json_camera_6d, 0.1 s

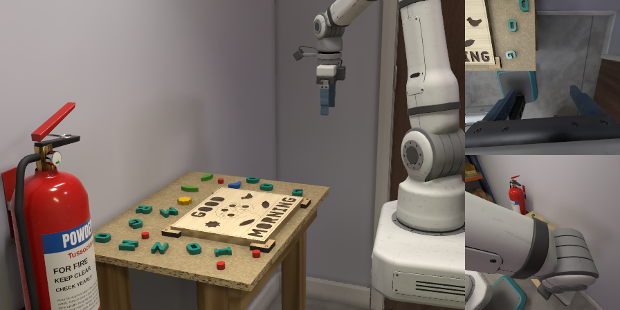R 269 -136 1651, 3 96 29, 32 -28 90, 98. Base. Camera 579, -3 -96 -29
{"arm": {"position": [0.269, -0.136, 1.651], "rotation": [-0.947, -0.063, 0.316, 0.321, -0.282, 0.904], "gripper": 0.098}, "base": [0.000, 0.000, 0.000]}

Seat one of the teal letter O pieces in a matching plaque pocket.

{"arm": {"position": [0.228, -0.106, 1.651], "rotation": [-0.941, -0.068, 0.332, 0.337, -0.281, 0.899], "gripper": 0.058}, "base": [0.000, 0.000, 0.000]}
